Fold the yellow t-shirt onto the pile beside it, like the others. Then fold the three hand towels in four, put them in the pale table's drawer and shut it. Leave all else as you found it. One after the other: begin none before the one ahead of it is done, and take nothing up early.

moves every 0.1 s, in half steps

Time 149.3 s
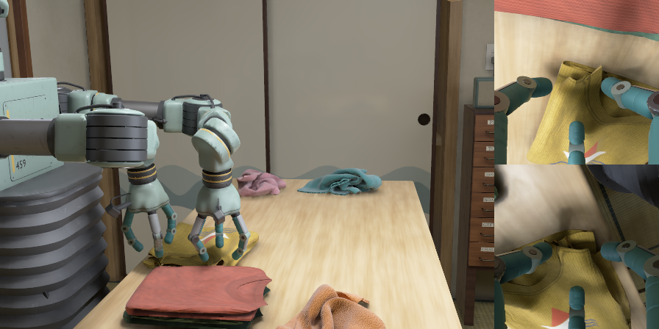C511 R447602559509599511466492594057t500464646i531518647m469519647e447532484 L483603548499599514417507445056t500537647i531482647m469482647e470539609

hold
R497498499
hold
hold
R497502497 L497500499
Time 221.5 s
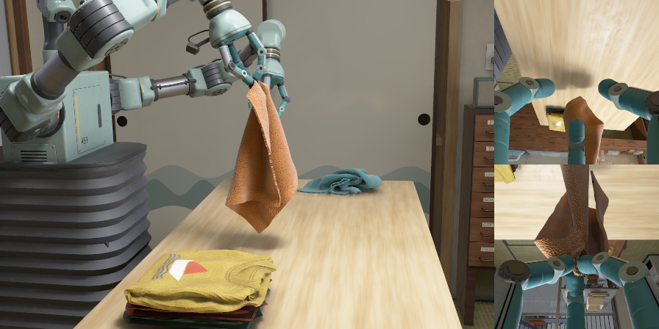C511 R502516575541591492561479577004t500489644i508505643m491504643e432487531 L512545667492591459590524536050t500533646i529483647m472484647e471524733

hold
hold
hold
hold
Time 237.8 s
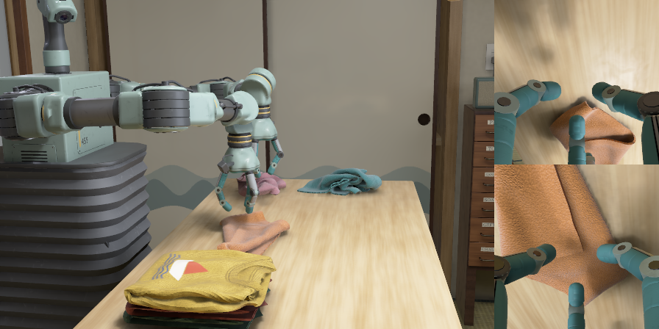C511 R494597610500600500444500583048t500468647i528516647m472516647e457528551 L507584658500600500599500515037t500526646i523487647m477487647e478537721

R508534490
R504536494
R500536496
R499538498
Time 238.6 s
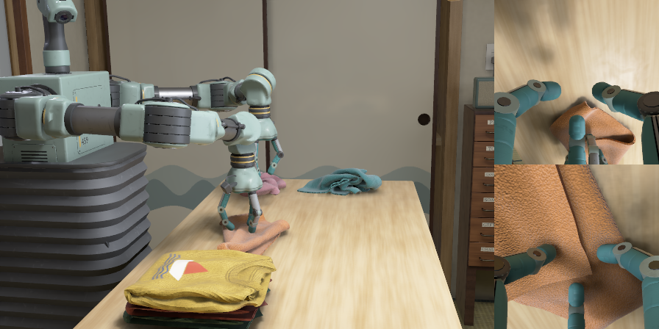C511 R495608609500600500444500583048t500468646i528516647m472516647e457536551 L507584658500600500599500515037t500526646i523487647m477487647e478537721

R497504499
hold
hold
Rm500501499 L499498498
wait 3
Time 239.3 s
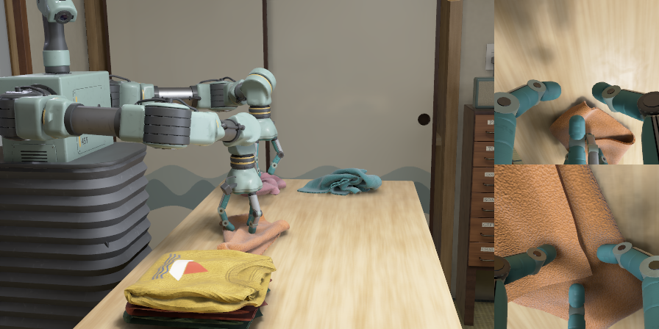C511 R495609609500600500444500583048t500468646i528516647m472516646e457536551 L507584658500600500599500515037t500526646i523487647m477487647e478537721

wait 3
R499500498t500502500i497498499m502499500
R500500496t500508498i489493496m510494497
R502500495t500516494i479488491m520488492
R501498493t500523490i473484485m527484485
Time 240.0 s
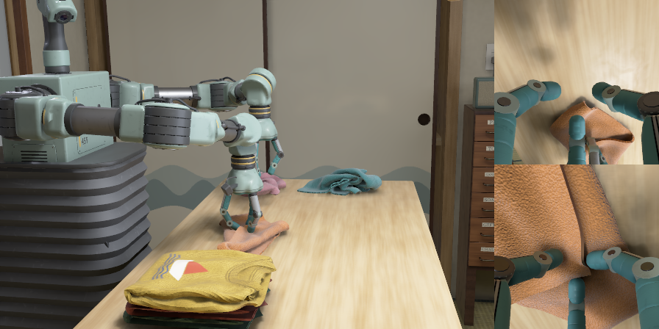C511 R495609608500600500444500583019t500480643i513507641m486508641e457536551 L507584658500600500599500515037t500526646i523487647m477487647e478537721

R501498493t500519492i479488488m521488488
R501496493t500511497i489494495m512494495
R501496493t500506499i492497498m509496497
R501496493i492497498m509496497
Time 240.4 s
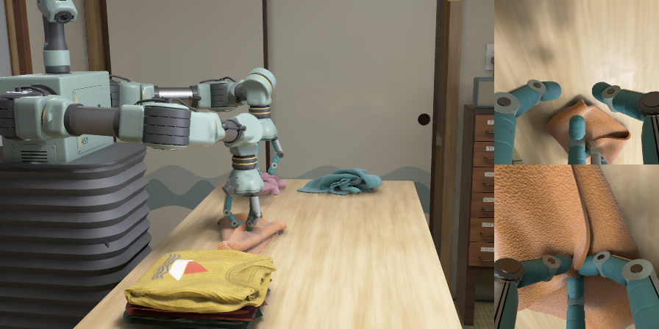C511 R496609607500600500444500583007t500486642i508503640m490504640e457536550 L507584658500600500599500515037t500526646i523487647m477487647e478537721

R501498493t500506498i493497498m508497497
R502498495t500505499i494498499m507498498
R502498495i495499499m506498499
R501498493t500506498i493497498m508497497
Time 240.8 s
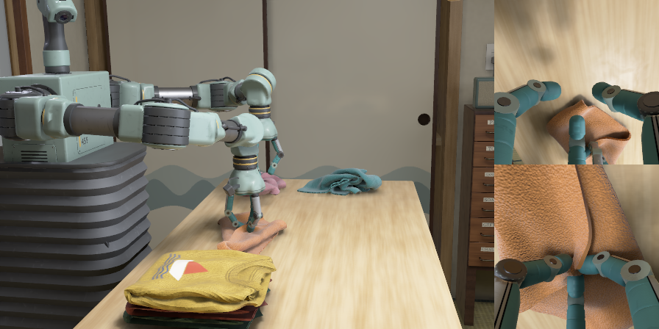C511 R497609607500600500444500583007t500487644i509504642m489505643e457536550 L507584658500600500599500515037t500526646i523487647m477487647e478537721

R501498493t500508497i490495496m511495495
R501498493t500511495i487493493m514493492
R501498493t500514493i484491489m517491489
R501498493i484491490
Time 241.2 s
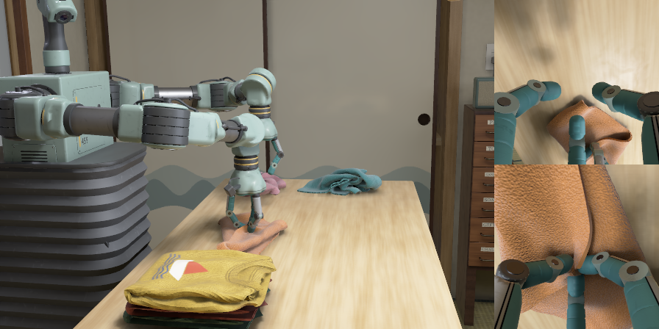C511 R497609606500600500444500583006t500488644i508504642m490505643e457536550 L507584658500600500599500515037t500526646i523487647m477487647e478537721

Rt500512494i485492491m516492491
Ri486492492m515492492
R499498498t500511495i487493493m514493492
Rt500516491i481489487m520489486
Rt500518489i479488484m522488484
Rt500518489
Ri479488484m522488484
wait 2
R497494499 L497500493t500505500i504497500m496497500
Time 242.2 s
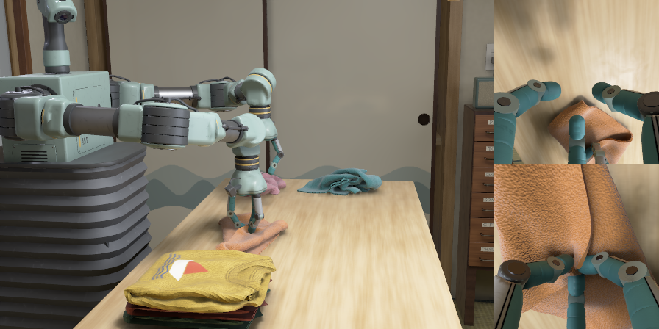C511 R498609605500600500444500583005t500488644i508504643m490505643e457536549 L507584658500600500599500515037t500526646i523487647m477487647e478537721

R499486498 L495504485
R498476496 L492510473t500504500
R500466496 L491514465i502499500
R501462493500496500500 L488518459
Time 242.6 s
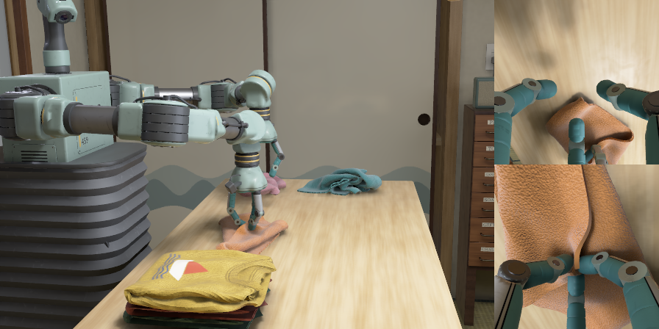C511 R498606605500600500444500583005t500488644i508504643m490505643e457534549 L506586654500600500599500515047t500531646i527484647m473484647e479538718

R503462492500492500500 L489522457
R506466484500482500500 L489524457
R512468477500476500500 L490528458
R518472468500470500500 L491530460
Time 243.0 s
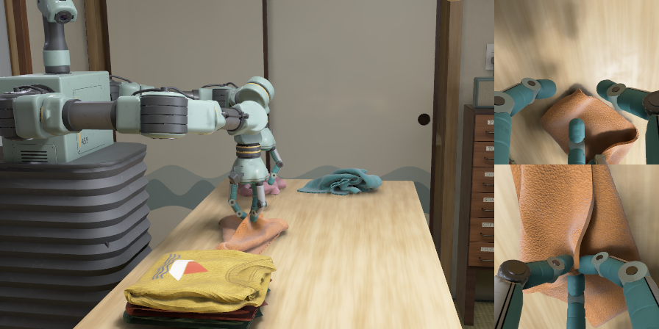C511 R499601603500600500437500578005t500488644i508504643m490505643e456530548 L505590647500600500599500515047t500532646i528484647m473484647e480541712

R525474462502468499500 L491532460
R529474456501468497500i479488484 L492532462
R530474454499468498500 L490532463
R529476452499470498500 L491532465500498500500
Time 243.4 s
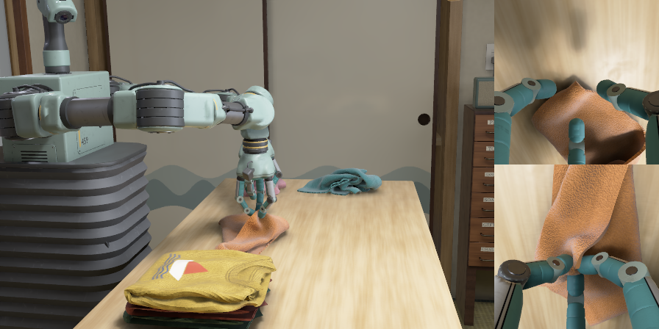C511 R504597596500600500424500565005t500488644i507504643m490505643e455527546 L504596641500600500599500515047t500532646i528484647m473484647e481545707

R527478457500470500500 L491530467e500534467
R522482466500476500500 L494524472
R515484476500482500500 L493518479
L494508487499500498500
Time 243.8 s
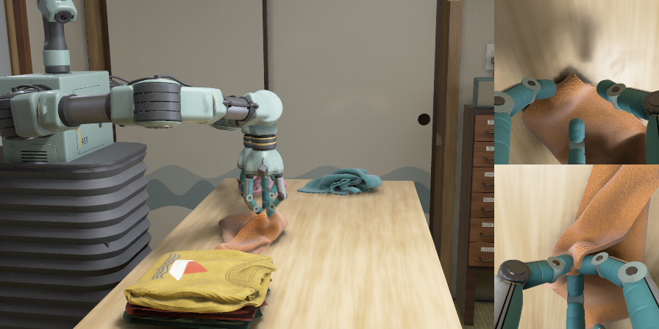C511 R508594590500600500415500553005t500488644i507504643m490504643e454524545 L503601636500600500599500516047t500532646i528484647m473484647e481549702

L496502495
R499496498
hold
hold
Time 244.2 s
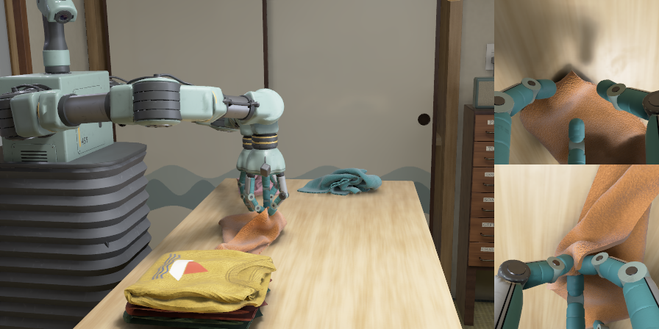C511 R509593589500600500415500552005t500488644i507504643m490504643e454524545 L503601635500600500599500516047t500532646i528484647m473484647e481550702

hold
R496498502500498500500
hold
hold
hold
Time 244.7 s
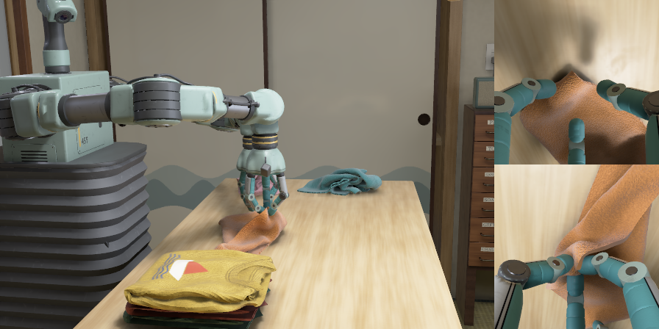C511 R509593589500600500414500551005t500488644i507504643m490504643e454524545 L503601635500600500599500516047t500532646i528484647m473484647e481550702

L499506503498500501500
L497514503496500502500
L496524506495500502500
L494526505495500502500
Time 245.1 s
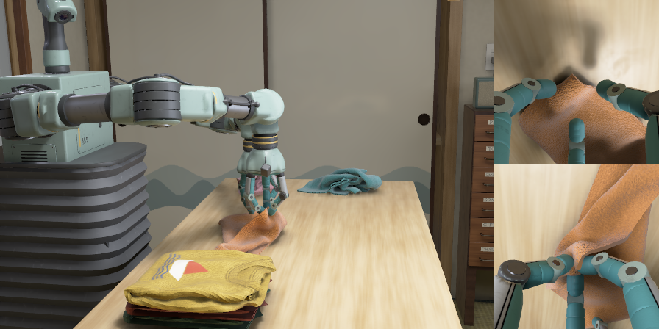C511 R509593589500600500414500551005t500488644i507504643m490504643e454524545 L502604636499600498599501516047t500532646i528484647m473484647e480552703

L494528505495500502500
L495524504495500502500
L495516504
hold
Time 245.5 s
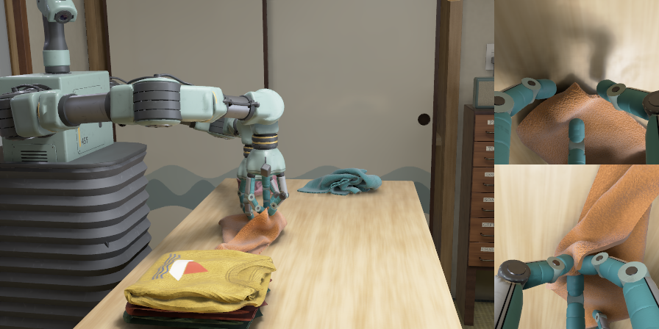C511 R509593589500600500414500551005t500488644i507504643m490504643e454524545 L502608637498600495599503516047t500532646i528484647m473484647e479556705

hold
L497498499
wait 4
L498498501
L498500501
L498502501
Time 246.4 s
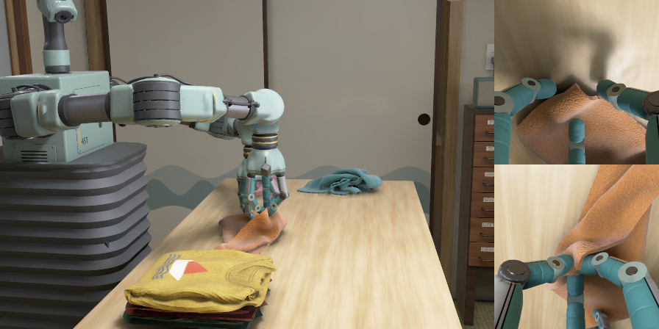C511 R509593589500600500414500551005t500488644i507504643m490504643e454524545 L502609636498600495599503516047t500532646i528484647m473484647e479556705

L497504499
L497504499
L497504499
L498504501
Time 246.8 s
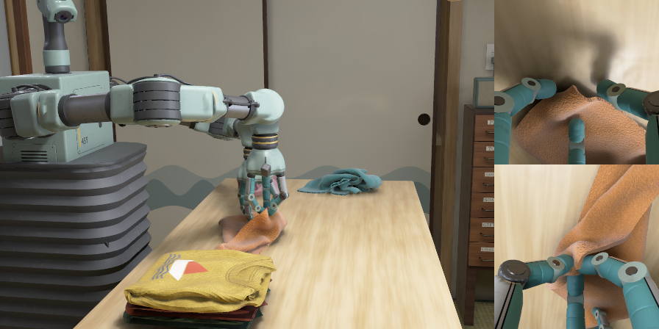C511 R509593589500600500414500551005t500488644i507504643m490504643e454524545 L502610636498600495599503516047t500532646i528484647m473484647e479557705

L498504501
L497504499
L497504499i499501500m501500500
L497504497t500496499i495503498m505503498
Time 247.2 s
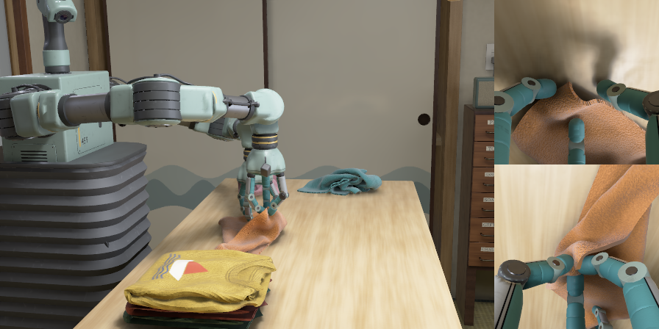C511 R509593589500600500414500551005t500488644i507504643m490504643e454524545 L502610636498600495599503516047t500532646i528484647m473484647e479557705

Lt500492498i489506497m510506497
L497502497497500499500t500487496i482510493m517510493
L497500497t500481492i477513488m523514488
L497500497t500483493i480512489m521512489
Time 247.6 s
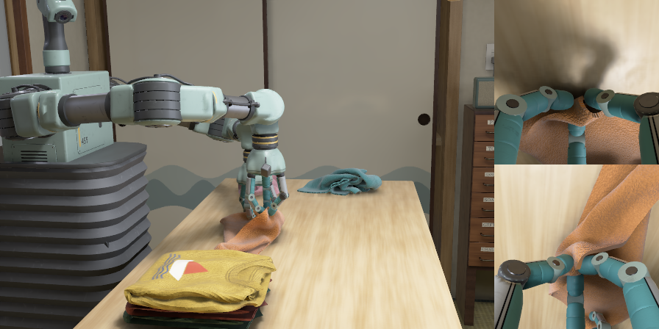C511 R509593589500600500414500551005t500488644i507504643m490504643e454524545 L502611636498600494599503516009t500516641i509495639m490495639e478558705

L496498495t500490497i489506495m512507495
L496500495498500501500t500494499i493504498m508503498
L496500495
L496502495t500494498i493503498m507502498
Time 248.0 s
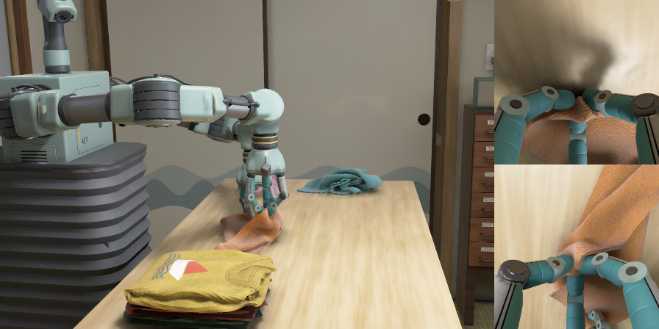C511 R509593589500600500414500551005t500488644i507504643m490504643e454524545 L501611635498600494599503516008t500515643i510495641m491496641e478559705

L496504495498500501500t500493498i492504497
L496504495m508503497
L496502495496500502500t500491496i488506494m510505494
Lt500488495i485509491m514507492
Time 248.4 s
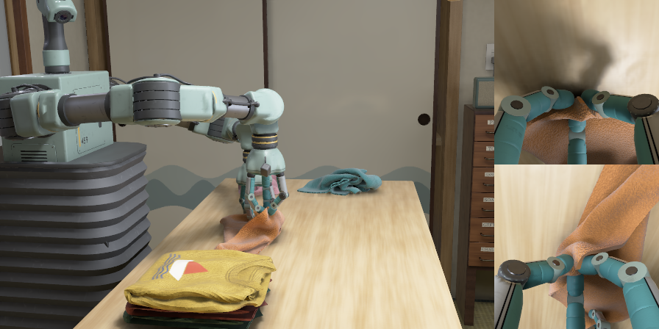C511 R509593589500600500414500551005t500488644i507504643m490504643e454524545 L501611634498600492599503516007t500513643i510494642m491496642e478559705

L496502495496500502500t500486493i482510488m516509489
L494502496496500502500t500485492i480511486m519510487
L494502496t500484492i479512486
hold
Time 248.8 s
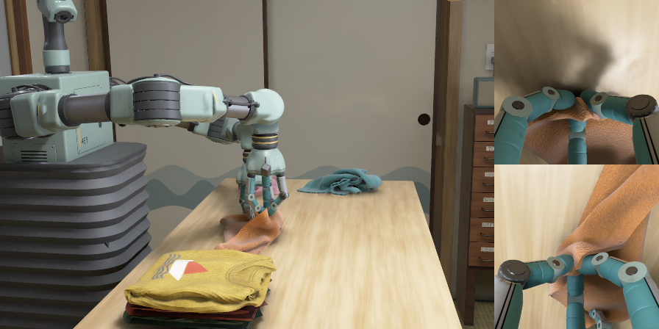C511 R509593589500600500414500551005t500488644i507504643m490504643e454524545 L501611634497600491599504516005t500512643i509495642m492496642e478560705

L495502498499502503500m519510486
Lt500484491i479512485m520511486
hold
L497502499
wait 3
R497494499500498500500 L497496499502500499500
